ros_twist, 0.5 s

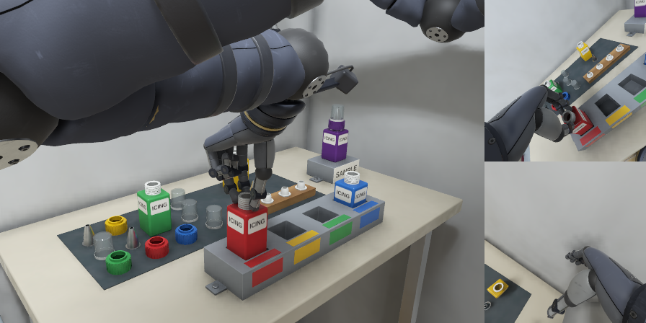R 681 -190 314, 0 0 -100, 100 0 0, 96, tips 15 -12 123, 21 106 124, 4 106 125, -13 107 122, -28 104 102. L 401 122 126, 0 0 -100, -98 18 0, 19, tips 14 -28 124, 25 -62 126, 6 -62 125, -10 -42 56, -22 -42 51. Camera 21 504 374, 67 -66 -34, -70 -72 0

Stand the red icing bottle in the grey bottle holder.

right_twist: {linear: {x: 0.000, y: 0.000, z: 0.000}, angular: {x: 0.00, y: 0.00, z: 0.00}}
right_gripper: {position: 0.096}
right_thumb: {thumb_x: 0.000, thumb_y: 0.000, thumb_z: 0.000}
right_index: {index_x: 0.000, index_y: 0.000, index_z: 0.000}
right_middle: {middle_x: 0.000, middle_y: 0.000, middle_z: 0.000}
right_ring: {ring_x: 0.000, ring_y: 0.000, ring_z: 0.000}
right_little: {little_x: 0.000, little_y: 0.000, little_z: 0.000}
left_twist: {linear: {x: 0.000, y: 0.001, z: -0.055}, angular: {x: 0.00, y: 0.00, z: 0.00}}
left_gripper: {position: 0.004}
left_thumb: {thumb_x: 0.000, thumb_y: 0.000, thumb_z: 0.000}
left_index: {index_x: -0.002, index_y: 0.002, index_z: 0.000}
left_middle: {middle_x: 0.000, middle_y: 0.000, middle_z: 0.000}
left_ring: {ring_x: 0.000, ring_y: 0.000, ring_z: 0.000}
left_little: {little_x: 0.000, little_y: 0.000, little_z: 0.000}
